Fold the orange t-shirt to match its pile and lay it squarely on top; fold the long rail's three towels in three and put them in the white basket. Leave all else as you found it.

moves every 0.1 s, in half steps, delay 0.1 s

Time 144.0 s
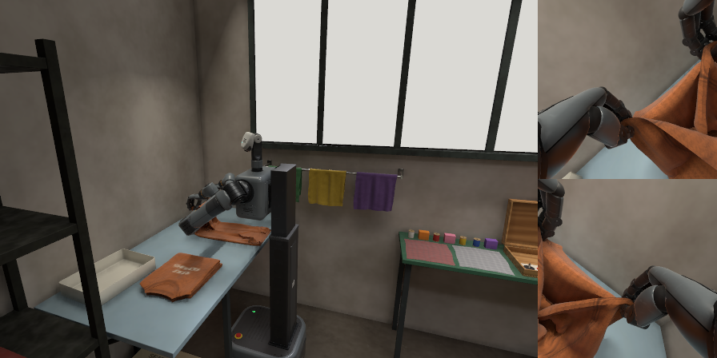C515 R392674758472595510409470529001t518542621i525559624m506559624r487555621e510671758 L375675710472595510585530456000t517458622i525442625m506442624r487448621e397660607

hold
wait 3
B497500500
B488500500
B475500501
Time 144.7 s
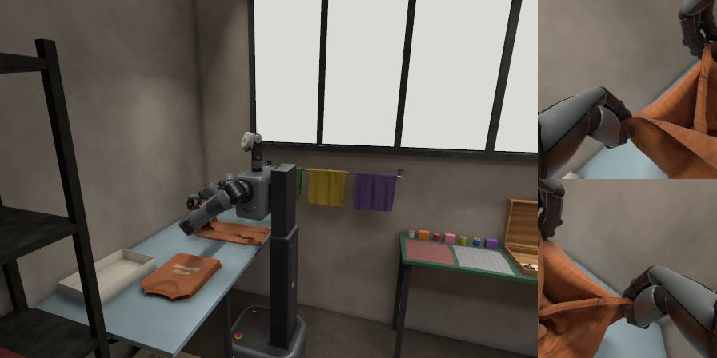C515 R392674758472596510409470529001t518542621i525559624m506559624r487555621e510671758 L375675710472595510585529456000t517458622i525442625m506442624r487448621e397660607

B463500501
B452500500
B445500500
B440500500
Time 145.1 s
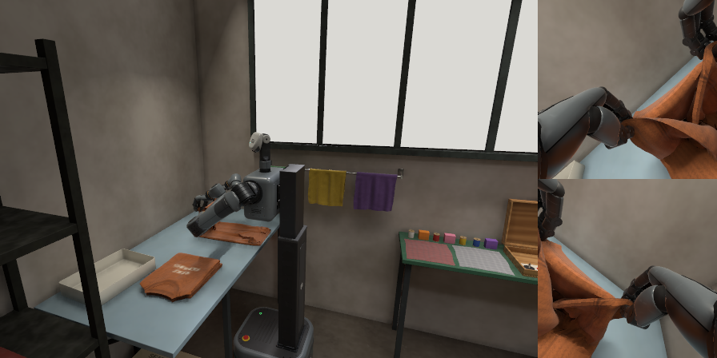C515 R406674752472596510409470529001t518542621i525559624m506559624r487555621e525671753 L390675704472596510585529456000t517458622i525442625m506442624r487448621e412660601

B438500500
B440500500
B444500501
B452500501
